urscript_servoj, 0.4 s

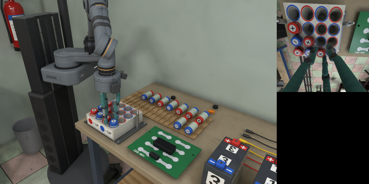R joints -20 71 32 100 -17 55 0, 438 -245 70, -2 -1 -100, 90 43 -2, 38. Torso joints 752. Base. Camera 816 -867 563, -33 82 -46, 93 37 0
servoj([-0.3533, 1.2477, 0.5642, 1.7509, -0.2886, 0.9670, 0.0012])
rq_move(180)
set_torso([0.752])
set_base([0.000, 0.000, 0.0000])

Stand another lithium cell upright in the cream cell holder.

servoj([-0.3516, 1.2476, 0.5630, 1.7532, -0.2750, 0.9623, -0.0245])
rq_move(160)
